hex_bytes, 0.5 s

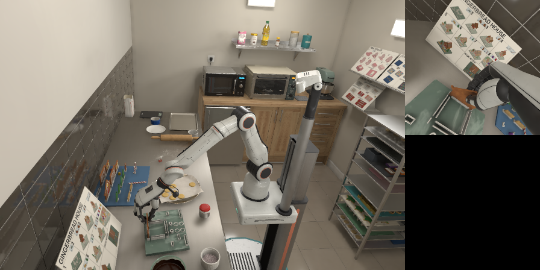R -210 993 985, -1 100 0, -95 -1 -30, 1, tips 22 55 177, 34 79 178, 9 77 178, -14 61 79, -31 60 73. Base. Camera 1100, 3 46 89, 100 -6 0

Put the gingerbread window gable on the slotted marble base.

800800800800800800F4C80875482A81584E81280787C82B800800800800800800800800800
